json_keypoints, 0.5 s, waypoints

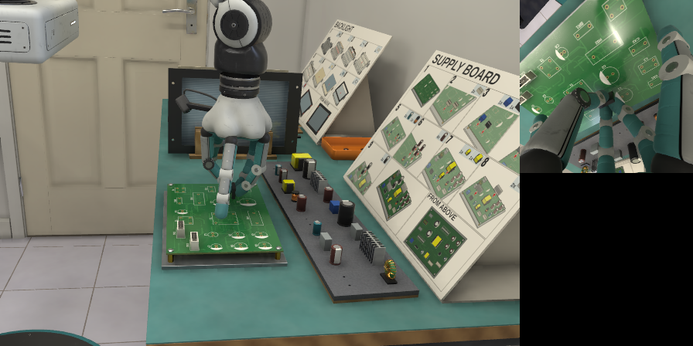R 465 -178 59, 0 0 -100, 100 2 0, 3, tips 0 -8 146, 93 -30 144, 6 8 147, -6 7 147, -95 -31 143. Base. Camera 366 -926 376, 17 92 -36, 99 -16 7
{"arm": {"points": [465.1, -178.6, 179.1, 453.4, -178.4, 59.2, 475.9, -177.9, 59.1], "thumb": [0.0, -8.3, 146.4], "index": [92.7, -30.3, 143.5], "middle": [5.7, 8.1, 147.0], "ring": [-6.0, 7.5, 147.0], "little": [-95.5, -30.8, 142.8]}, "base": [0.0, 0.0, 0.000]}

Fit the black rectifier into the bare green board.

{"arm": {"points": [385.7, -155.0, 173.4, 371.3, -154.4, 53.5, 398.0, -154.4, 53.3], "thumb": [0.0, 12.5, 132.0], "index": [89.5, -28.9, 144.5], "middle": [-5.3, -7.1, 134.5], "ring": [7.0, -10.5, 133.0], "little": [-89.9, -29.1, 144.9]}}
